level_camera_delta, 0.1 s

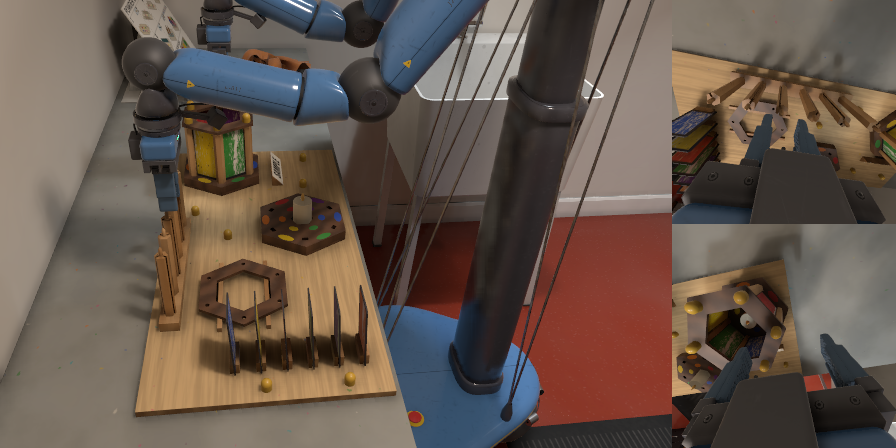R -233 511 1276, 0 100 0, -13 0 99, 94. L -249 537 819, 0 100 0, -14 0 99, 32. Base. Camera 726, 3 58 82, 100 -4 0

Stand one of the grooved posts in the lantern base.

R501500500 L494507495500500501500 B500500500
